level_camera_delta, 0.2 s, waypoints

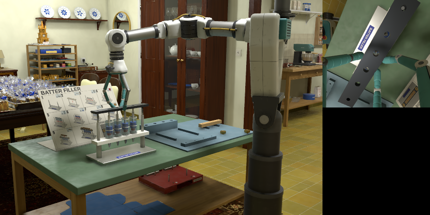R -180 295 1534, 3 100 -3, -65 4 76, 37, tips 0 -36 199, 15 12 198, -15 12 198. Base. Camera 507, 0 19 98, 100 0 0

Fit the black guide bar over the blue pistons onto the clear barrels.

R500517500501501501485t500516497i499488498m501489498 B500500500
